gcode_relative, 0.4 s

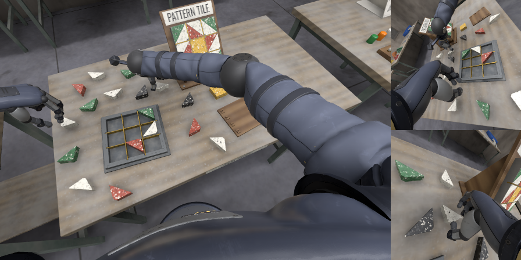R 675 7 38, 0 0 -100, 89 -46 0, 24, tips 17 19 106, 17 74 108, 6 43 74, -10 40 66, -21 39 60. L 460 301 189, 0 0 -100, -50 86 0, 12, tips 16 -34 124, 24 -60 126, 7 -60 125, -10 -40 66, -21 -39 60. Base. Camera 114 -15 611, 47 -12 -88, -24 -97 0

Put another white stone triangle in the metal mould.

T1 G91 G1 X1.2 Y-0.7 Z-4.1 A-0.1 B0.3 C1.1 S24.1
